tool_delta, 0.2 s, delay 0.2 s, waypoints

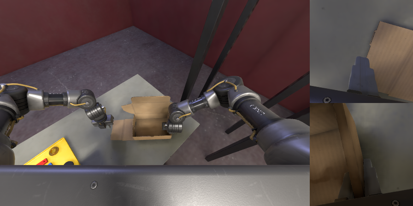R 98 744 310, -1 93 37, 100 0 3, 9. L -307 719 296, 0 100 0, 99 0 11, 0. Base. Head 0 56. Camera 765, 0 83 56, 100 0 0

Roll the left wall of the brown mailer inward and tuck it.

R501500509500507501499 L502495505500500510500 B500500500
